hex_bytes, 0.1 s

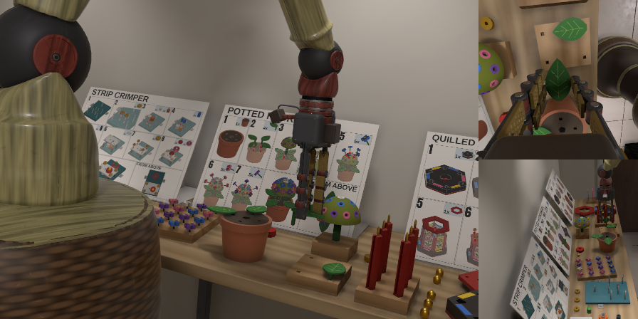R 154 281 1017, 1 100 -4, -49 -3 -87, 39. Base. Camera 412, 2 19 98, 100 -8 0

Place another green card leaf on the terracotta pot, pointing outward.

78C8647E97F57F99E0B43800800800
